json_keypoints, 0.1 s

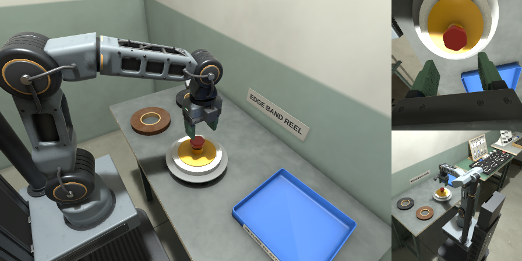R 419 -94 999, 0 0 -100, 100 -1 0, 64. Base. Camera 136 -482 1421, 42 62 -67, 84 -55 2
{"arm": {"points": [419.4, -94.0, 1119.3, 377.1, -93.6, 999.4, 461.1, -94.6, 999.2]}, "base": [0.0, 0.0, 0.000]}

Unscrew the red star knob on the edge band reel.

{"arm": {"points": [420.6, -90.1, 1113.3, 381.5, -74.0, 993.4, 459.1, -106.3, 993.2]}, "base": [0.2, 0.0, 0.000]}
